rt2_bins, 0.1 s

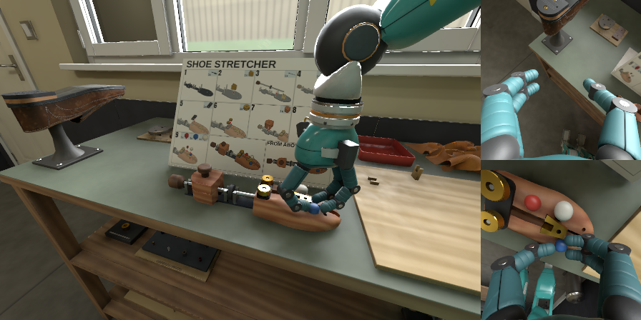R 422 -162 37, -1 0 -100, 10 -99 0, 13, tips 0 -17 130, 12 13 131, -12 13 131. L 507 349 259, 60 16 -79, 26 -97 0, 69, tips 0 44 145, 12 -43 147, -12 -43 147. Base. Head -7 28. Camera 197 -11 254, 88 -11 -46, -12 -99 0

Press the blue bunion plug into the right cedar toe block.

0 128 128 128 128 128 128 220 128 128 128 128 128 128 128 128 128 128 128 128 128 128 128 114 128 128 128 128 128 128 128 128 128 128 128 128 128 128
